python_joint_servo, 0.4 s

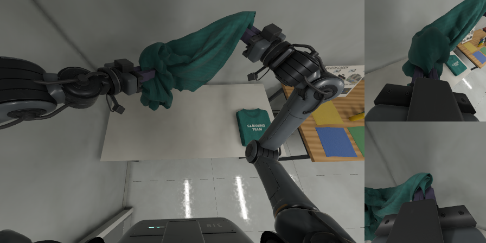R joints 37 12 14 114 -69 -37 56, 630 -200 828, 87 50 -3, 50 -87 0, 7. L joints 118 59 -103 130 -39 -16 123, 523 103 760, 68 -53 -50, -62 -79 0, 14. Torso joints 775. Base. Camera 216 -2 1082, 36 -1 -93, -3 -100 0
right.servo_j([0.652, 0.205, 0.244, 1.987, -1.205, -0.647, 0.986])
right.gripper.move(0.007)
left.servo_j([2.067, 1.025, -1.805, 2.277, -0.687, -0.286, 2.148])
left.gripper.move(0.014)
torso.move(0.775)
base.move(0.000, 0.000, 0.000)

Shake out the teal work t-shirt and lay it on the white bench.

right.servo_j([0.649, 0.201, 0.247, 1.988, -1.203, -0.648, 0.980])
right.gripper.move(0.004)
left.servo_j([2.067, 1.025, -1.810, 2.279, -0.682, -0.288, 2.144])
left.gripper.move(0.008)
torso.move(0.777)
